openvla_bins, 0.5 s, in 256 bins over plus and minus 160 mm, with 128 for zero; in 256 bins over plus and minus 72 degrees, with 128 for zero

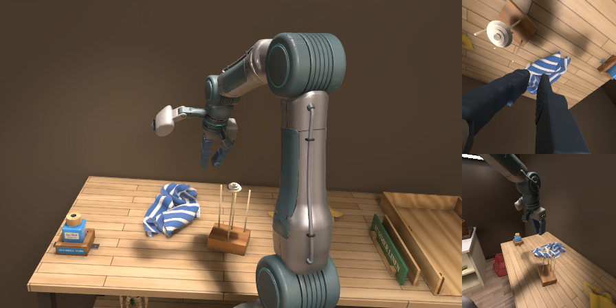R -71 24 1225, -20 74 64, -96 -3 -27, 16. Base. Camera 853, 8 -90 -44

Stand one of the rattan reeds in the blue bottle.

213 137 141 138 115 123 45 128 128 128
